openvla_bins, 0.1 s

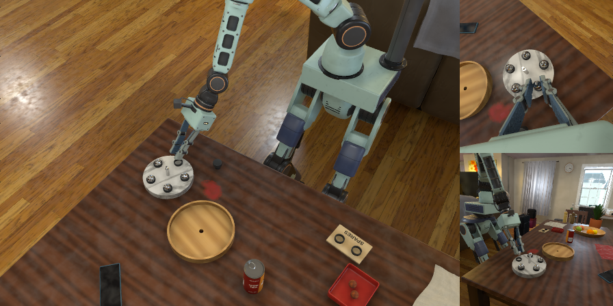R -171 -6 1408, -48 76 44, -52 -65 56, 20. Camera 1147, -1 -65 -76

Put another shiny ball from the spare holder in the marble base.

128 128 128 128 128 128 27
